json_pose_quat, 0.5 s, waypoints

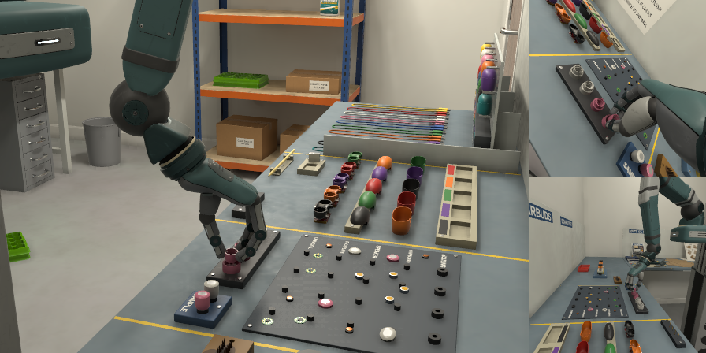R 341 240 844, 0 0 -100, 79 62 0, 11, tips 16 34 125, 21 58 125, 4 60 126. Camera 861 -394 1227, -56 77 -32, 81 59 1
{"arm": {"position": [0.341, 0.240, 0.844], "rotation": [0.000, 0.437, 0.899, 0.001], "gripper": 0.011, "thumb": [0.016, 0.034, 0.125], "index": [0.021, 0.058, 0.125], "middle": [0.004, 0.060, 0.126]}}

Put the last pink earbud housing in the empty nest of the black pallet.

{"arm": {"position": [0.342, 0.241, 0.838], "gripper": 0.000, "thumb": [0.015, 0.037, 0.124], "index": [0.022, 0.057, 0.124], "middle": [0.004, 0.058, 0.125]}}
